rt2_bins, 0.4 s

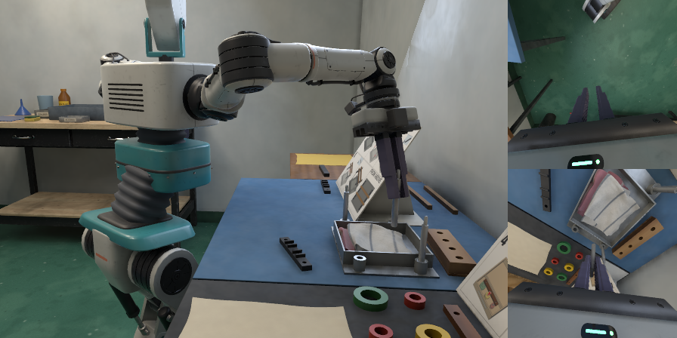R 116 -664 965, -15 -31 -94, 89 -46 1, 11. L 332 275 930, 15 20 -97, -79 62 1, 19. Base. Camera -621 -933 1180, 73 64 -23, 66 -75 0

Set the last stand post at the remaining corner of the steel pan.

0 88 157 104 128 128 105 255 128 128 128 128 128 128 217 128 128 128
